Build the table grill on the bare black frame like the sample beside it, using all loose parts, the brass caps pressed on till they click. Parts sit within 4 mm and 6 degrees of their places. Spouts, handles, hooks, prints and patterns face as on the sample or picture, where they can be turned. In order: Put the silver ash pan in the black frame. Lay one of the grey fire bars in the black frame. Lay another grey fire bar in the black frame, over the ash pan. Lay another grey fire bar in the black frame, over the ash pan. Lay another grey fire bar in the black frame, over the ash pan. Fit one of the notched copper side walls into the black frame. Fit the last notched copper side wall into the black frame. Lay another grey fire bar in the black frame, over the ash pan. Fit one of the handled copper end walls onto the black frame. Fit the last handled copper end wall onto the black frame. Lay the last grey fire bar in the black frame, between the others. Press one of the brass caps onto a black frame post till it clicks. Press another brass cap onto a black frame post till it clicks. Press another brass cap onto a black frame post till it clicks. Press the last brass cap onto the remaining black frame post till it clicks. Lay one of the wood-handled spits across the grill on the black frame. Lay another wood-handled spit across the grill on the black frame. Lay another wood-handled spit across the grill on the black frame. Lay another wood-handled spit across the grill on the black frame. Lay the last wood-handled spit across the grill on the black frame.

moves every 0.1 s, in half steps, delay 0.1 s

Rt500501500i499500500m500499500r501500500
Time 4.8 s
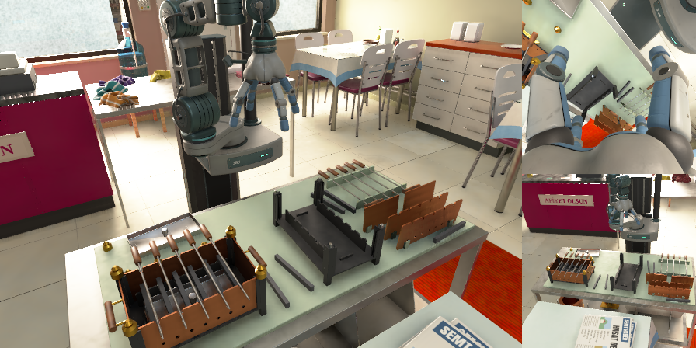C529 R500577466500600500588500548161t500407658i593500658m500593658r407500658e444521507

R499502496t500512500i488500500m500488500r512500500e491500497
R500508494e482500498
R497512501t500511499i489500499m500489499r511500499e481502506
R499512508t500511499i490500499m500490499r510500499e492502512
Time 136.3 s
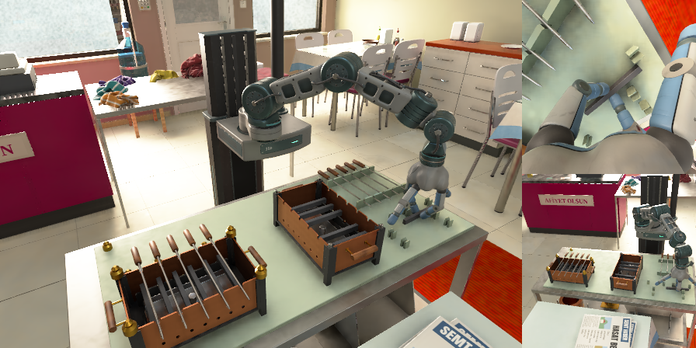C529 R610650455500600500552500415007t500488659i624500638m500514659r376500638e553556487

Rt500511493i495500504m500482489r505500505
Rt500515491i493500506m500477486r507500506
Ri493500506r507500505
Ri493500505r507500505
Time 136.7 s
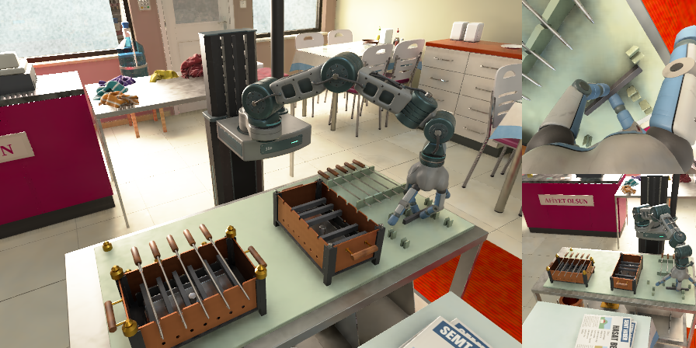C529 R610650455500600500552500415004t500489657i619500642m500512657r381500643e553556487

Ri493500505r507500505
Ri493500505r507500505
R500496500i493500505r507500505
R500482500i493500505r507500504
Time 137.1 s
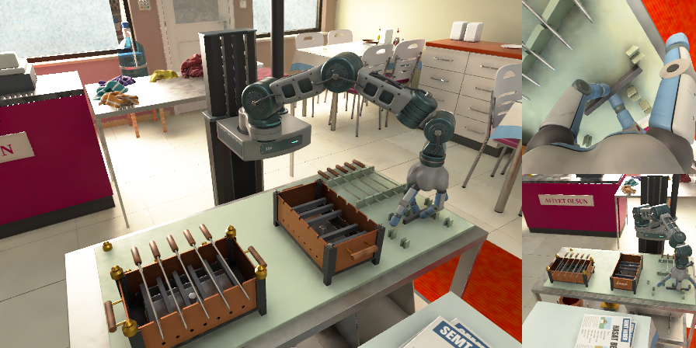C529 R610650455500600500552500415004t500489657i611500648m500512657r390500649e553556487

R498462499i493500504r507500504
R491430497500502500500r508500504
R477402492r508500504
R457392483i496500502
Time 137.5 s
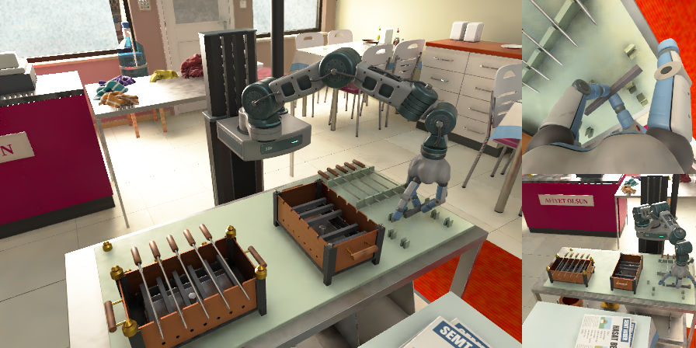C529 R609639454500600500551500414004t500489657i603500653m500512657r398500654e549548489

R437398474500502500500
R415420464502504501500i496500502m500478486
R398444458502504501500
R389468453502504501500e418470486
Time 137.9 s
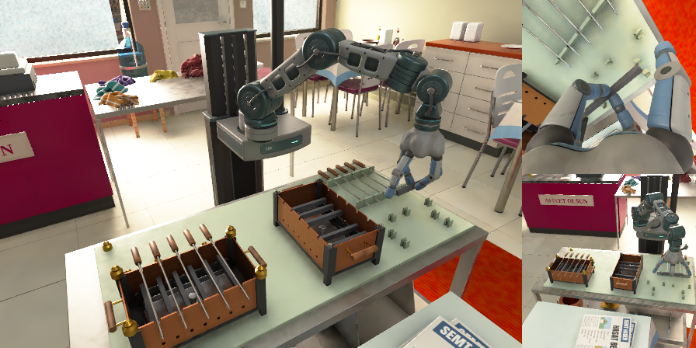C529 R594620448500600500550500413004t500489657i600500655m500512657r402500656e534537488

R385484453499504502500i498500501e417482490
R383494453499504502500e423482490
R383498453502504501500
R384500451502504501500
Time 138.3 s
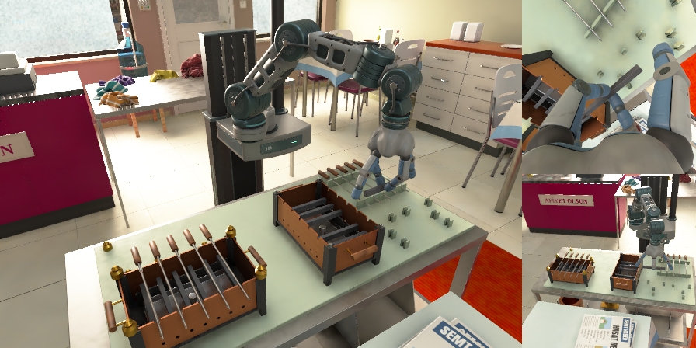C529 R570617438500600500548500412004t500489657i598500656m500512657r402500656e516533485

R384500451499506502500
R391500455
R403500462500504500500
R430502471
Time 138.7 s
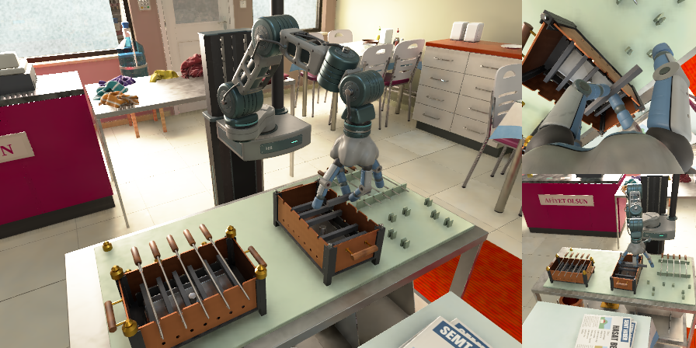C529 R546617428500600500545500411004t500489657i598500656m500512657r402500656e503531484

R455506482
R480506491
R495504496
R500502500
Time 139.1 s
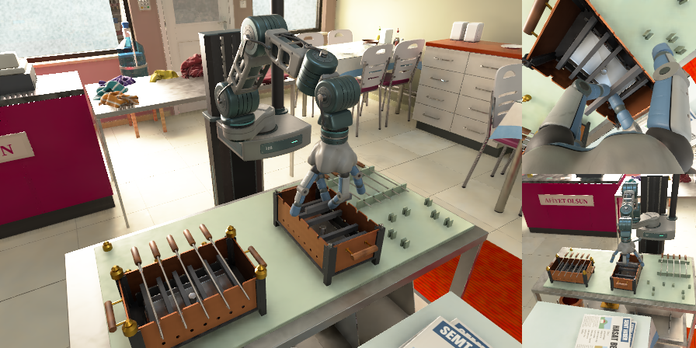C529 R537618425500600500544500410004t500489657i598500656m500512657r402500656e500531483

hold
hold
Rt500513493
R500500500
R500514500499500502500
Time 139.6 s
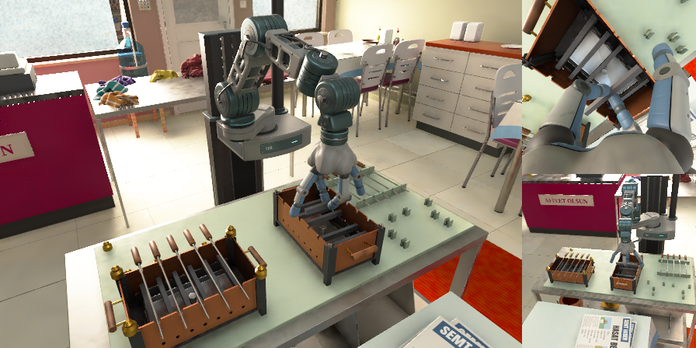C529 R537619425500600500544500410004t500489657i598500656m500512657r402500656e500531483

R502530501
R502550501499500502500
R502562501e507526486
R500556500
